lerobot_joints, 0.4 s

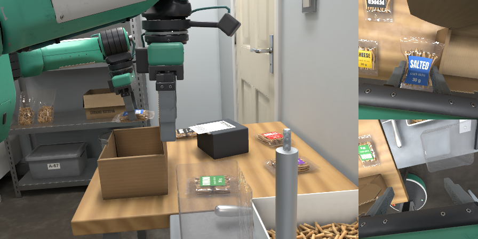R joints 105 52 -91 97 -76 101 -131, 583 -297 1002, -5 2 -100, -3 -100 -1, 104. L joints 90 46 -83 128 85 -94 80, 469 165 904, 15 1 -99, -2 -100 -1, 50. Torso joints 513. Base. Camera 597 -817 1146, 0 96 -26, 100 -2 -7
{"right_j1.pos": 105.4, "right_j2.pos": 51.6, "right_j3.pos": -90.5, "right_j4.pos": 97.4, "right_j5.pos": -76.5, "right_j6.pos": 101.3, "right_j7.pos": -131.3, "right_grip.pos": 95, "left_j1.pos": 90.0, "left_j2.pos": 46.2, "left_j3.pos": -83.2, "left_j4.pos": 127.8, "left_j5.pos": 85.3, "left_j6.pos": -94.5, "left_j7.pos": 79.6, "left_grip.pos": 46, "t1.pos": 513.5, "forward.pos": 0.0, "left.pos": 0.0, "turn_left.pos": 0.0}

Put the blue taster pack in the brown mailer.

{"right_j1.pos": 103.3, "right_j2.pos": 37.7, "right_j3.pos": -91.6, "right_j4.pos": 82.0, "right_j5.pos": -75.1, "right_j6.pos": 101.2, "right_j7.pos": -129.9, "right_grip.pos": 95, "left_j1.pos": 92.9, "left_j2.pos": 30.7, "left_j3.pos": -82.9, "left_j4.pos": 121.4, "left_j5.pos": 86.9, "left_j6.pos": -98.5, "left_j7.pos": 89.1, "left_grip.pos": 46, "t1.pos": 514.3, "forward.pos": 0.0, "left.pos": 0.1, "turn_left.pos": 0.0}
